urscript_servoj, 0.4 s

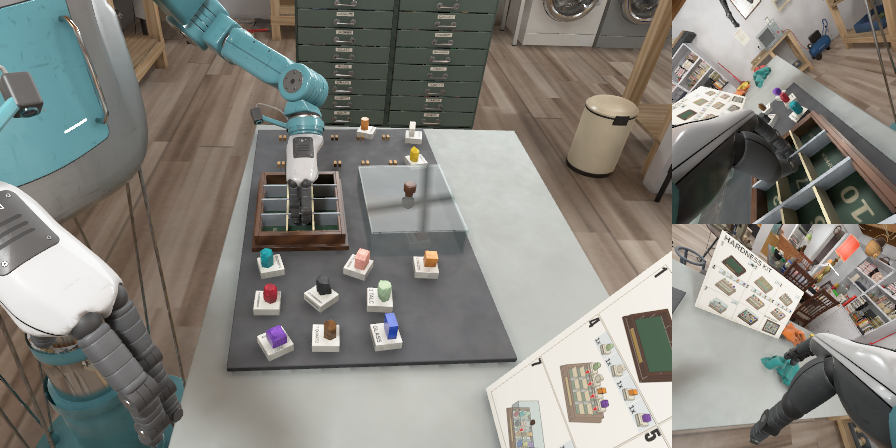R joints 49 33 -36 118 33 -103 45, 484 -190 295, 0 0 -100, 100 0 0, 96, tips 15 -12 123, 21 106 124, 4 106 125. L joints -22 44 2 110 76 -52 -55, 305 298 44, 6 -10 -99, -60 79 -12, 0, tips 16 -38 124, 21 -53 126, 4 -54 125. Torso joints 456. Base. Camera 721 -289 584, -40 68 -62, 85 52 2
servoj([0.8530, 0.5777, -0.6308, 2.0628, 0.5810, -1.8027, 0.7933]) # right
rq_move(0) # right
set_thumb([0.015, -0.012, 0.123]) # right
set_index([0.021, 0.106, 0.124]) # right
set_middle([0.004, 0.106, 0.125]) # right
servoj([-0.3796, 0.7598, 0.0335, 1.9131, 1.3251, -0.9080, -0.9594]) # left
rq_move(254) # left
set_thumb([0.016, -0.038, 0.124]) # left
set_index([0.021, -0.053, 0.126]) # left
set_middle([0.004, -0.054, 0.125]) # left
set_torso([0.456])
set_base([0.000, 0.000, 0.0000])

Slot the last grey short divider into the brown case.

rq_move(240) # left
set_thumb([0.015, -0.036, 0.124]) # left
set_index([0.021, -0.055, 0.126]) # left
set_middle([0.004, -0.057, 0.125]) # left
set_base([0.000, 0.000, -0.0001])
